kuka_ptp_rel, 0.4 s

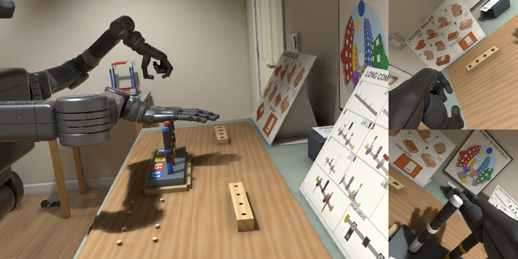R joints 93 12 -94 107 23 -93 95, 535 47 82, 45 0 -90, 90 0 45, 29, tips 55 104 74, 27 143 97, 5 153 102, -18 145 98, -39 123 85. L joints 98 82 -61 109 84 -86 26, 441 418 215, 0 0 -100, -100 0 0, 15, tips 17 -26 107, 17 -68 108, 6 -43 74, -9 -40 66, -21 -39 59. Torso joints 231. Base. Camera 581 -996 371, -2 97 -24, 100 0 -10

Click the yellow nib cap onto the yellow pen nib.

R: PTP_REL {A1 4.28, A2 -5.78, A3 3.51, A4 -4.38, A5 5.39, A6 -2.11, A7 -2.22}
R: GRIP(29.4)
L: PTP_REL {A1 -0.10, A2 0.25, A3 -0.03, A4 0.27, A5 0.05, A6 0.16, A7 0.06}
L: GRIP(14.6)
SET_torso({t1 0.9})
